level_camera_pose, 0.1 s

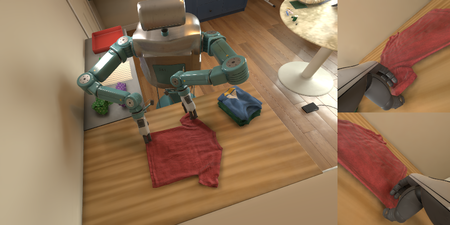R -206 802 384, 0 100 0, 22 0 -98, 37, tips 15 21 124, 21 73 126, 4 73 125. L 24 801 505, 0 100 0, -54 0 84, 36, tips 15 -21 124, 21 -73 125, 4 -73 125. Base. Camera 818, -10 83 55, 99 12 0
R448700346500600500522500402037t500500500i500500500m500500500 L506700376500600500446500584036t500500500i500500500m500500500 B500500500

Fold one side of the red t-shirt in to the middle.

R448701346500600500522500402037m500499499 L506701376500600500446500584037
